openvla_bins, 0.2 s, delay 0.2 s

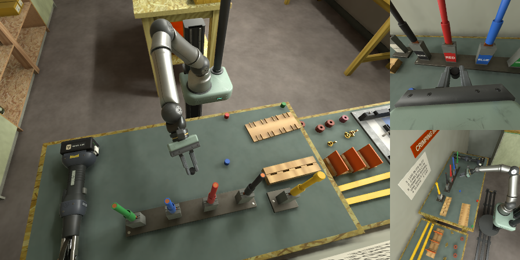R -11 148 755, 33 94 4, -92 33 -22, 22. Base. Camera 1938, 1 -53 -85

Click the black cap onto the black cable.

149 118 96 129 131 133 38 128 128 128
